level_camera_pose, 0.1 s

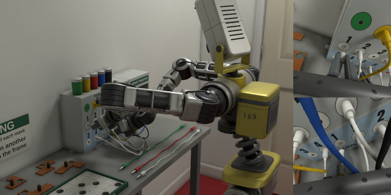R -163 703 1628, -77 55 31, 52 26 81, 12. L -222 622 1537, -64 56 53, 53 -17 83, 12. Base. Camera 756, 0 31 95, 100 0 0
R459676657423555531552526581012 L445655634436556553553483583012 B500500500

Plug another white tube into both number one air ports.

R456676659423554532552526581000 L441655636436556553553483583000
